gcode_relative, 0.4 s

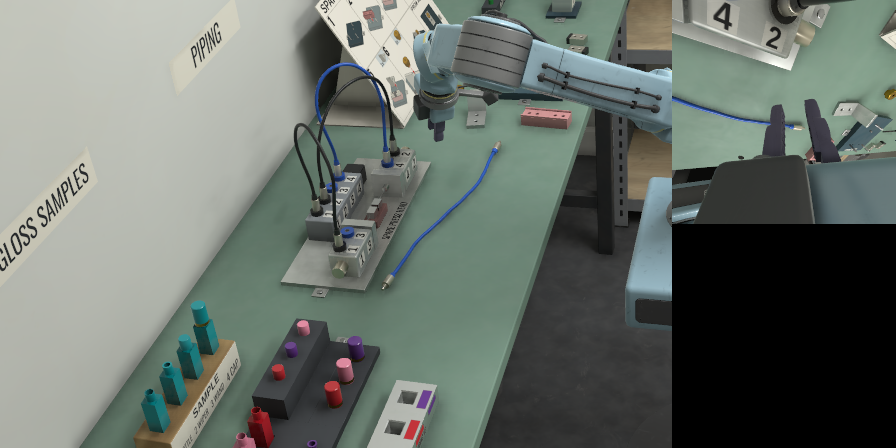R 560 -122 888, 19 -24 -95, 53 -79 31, 21. Base. Camera -4 1584 1901, 35 -76 -55, -93 -33 -15

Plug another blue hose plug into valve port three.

G91 G1 X-19.1 Y-7.3 Z-8.7 A-8.5 B10.6 C8.0 S21.4
